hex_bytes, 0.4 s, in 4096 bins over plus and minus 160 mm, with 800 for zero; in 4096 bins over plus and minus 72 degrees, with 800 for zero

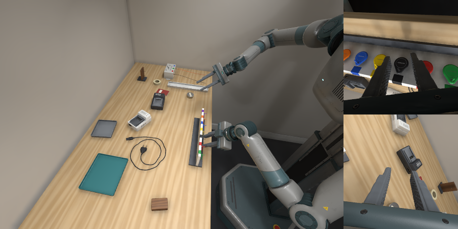R 206 608 884, -81 57 -8, -47 -58 67, 42. L 212 734 545, -45 81 37, -14 34 -93, 42. Base. Camera 802, 3 70 71, 100 -4 0

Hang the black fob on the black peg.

800800800800800800ACB9037D355E800800800ACB800800800
